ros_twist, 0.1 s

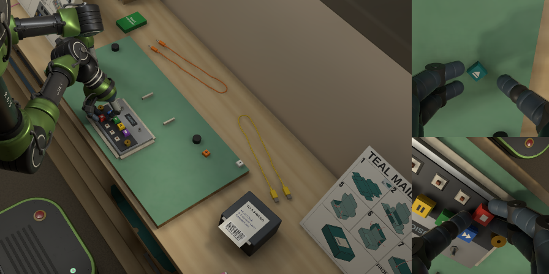R 388 -15 62, 1 0 -100, -68 74 0, 17, tips 0 -17 145, 12 16 147, -12 17 147. L 456 212 55, 0 0 -100, 11 99 0, 33, tips 0 26 146, 12 -24 147, -12 -24 147. Base. Camera -6 -851 1215, 42 42 -80, 80 -60 10

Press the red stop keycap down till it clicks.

right_twist: {linear: {x: 0.000, y: 0.000, z: 0.010}, angular: {x: 0.00, y: 0.00, z: 0.00}}
right_gripper: {position: 0.019}
right_thumb: {thumb_x: 0.000, thumb_y: 0.000, thumb_z: 0.000}
right_index: {index_x: 0.000, index_y: 0.000, index_z: 0.000}
right_middle: {middle_x: 0.000, middle_y: 0.000, middle_z: 0.000}
left_twist: {linear: {x: 0.000, y: 0.000, z: 0.000}, angular: {x: 0.00, y: 0.00, z: 0.00}}
left_gripper: {position: 0.033}
left_thumb: {thumb_x: 0.000, thumb_y: 0.000, thumb_z: 0.000}
left_index: {index_x: 0.000, index_y: 0.000, index_z: 0.000}
left_middle: {middle_x: 0.000, middle_y: 0.000, middle_z: 0.000}
cmd_vel: {linear: {x: 0.000, y: 0.000}, angular: {z: 0.00}}
